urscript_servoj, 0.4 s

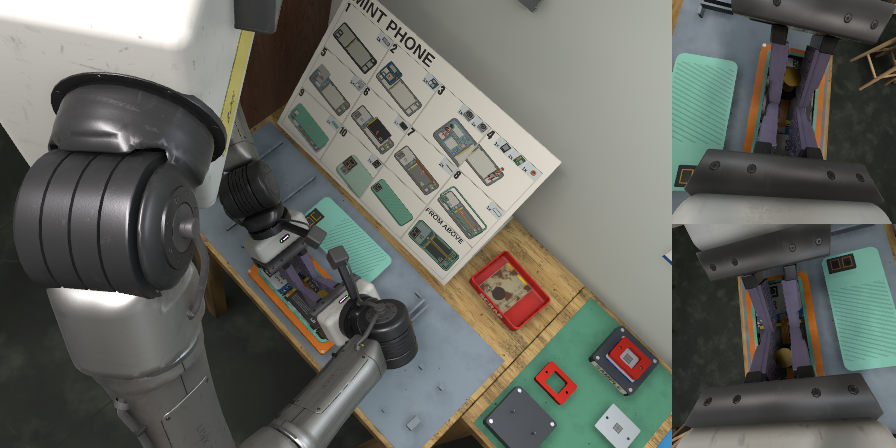R joints 15 33 -64 95 -103 75 -97, 220 -91 45, -57 45 -69, 63 78 -2, 18. L joints -17 14 -60 101 145 38 38, 189 -65 38, 57 -47 -68, -63 -77 0, 17. Torso joints 541. Base. Camera 176 -403 1054, 5 40 -92, 98 13 11
servoj([0.2643, 0.5779, -1.1232, 1.6661, -1.7916, 1.3090, -1.7011]) # right
rq_move(206) # right
servoj([-0.3040, 0.2399, -1.0434, 1.7596, 2.5235, 0.6692, 0.6558]) # left
rq_move(208) # left
set_torso([0.541])
set_base([0.000, 0.000, 0.0000])

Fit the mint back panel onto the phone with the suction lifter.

servoj([0.2594, 0.5748, -1.1283, 1.6558, -1.7995, 1.3048, -1.7020]) # right
rq_move(255) # right
servoj([-0.3104, 0.2467, -1.0441, 1.7721, 2.5222, 0.6743, 0.6542]) # left
rq_move(189) # left
